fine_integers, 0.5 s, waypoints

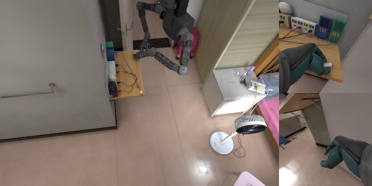R 301 -121 546, 6 74 -67, 100 -8 0, 14, tips 15 27 124, 15 68 126, 6 43 74, -10 40 66. L 524 48 813, 3 -75 -67, -100 -4 0, 13, tips 16 -27 124, 16 -66 125, 6 -43 74, -10 -40 66. Base. Camera 1180 1245 2357, -26 -43 -87, -87 49 1
30063,-12108,54589,-18051,-16599,-8019,1392,1537,2657,12432,1519,6753,12560,636,4345,7414,-979,4007,6572,52422,4801,81274,17632,-16900,7904,1327,1608,-2657,12433,1562,-6639,12544,638,-4328,7384,-1005,-4038,6552,0,0,0

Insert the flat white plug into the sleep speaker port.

30053,-12142,54578,-18051,-16599,-8017,1411,1578,2604,12434,1465,6776,12553,620,4355,7405,-981,4041,6569,52406,4786,81168,17653,-16899,7890,89,1521,-3492,12454,1569,-5692,12567,613,-4340,7347,-1004,-4038,6562,18,14,0
